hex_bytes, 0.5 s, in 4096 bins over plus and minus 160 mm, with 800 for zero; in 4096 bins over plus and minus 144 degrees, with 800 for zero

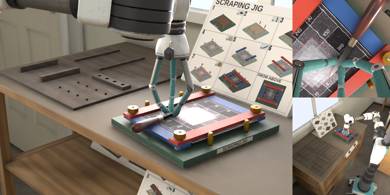R 62 459 1099, -1 100 -3, -78 1 62, 5, tips 0 -14 199, 2 4 199, -7 4 198. Base. Camera 508, 0 36 93, 100 0 0

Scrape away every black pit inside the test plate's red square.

83F6C480E7FA803887FFF800800800800800800800800800800800800
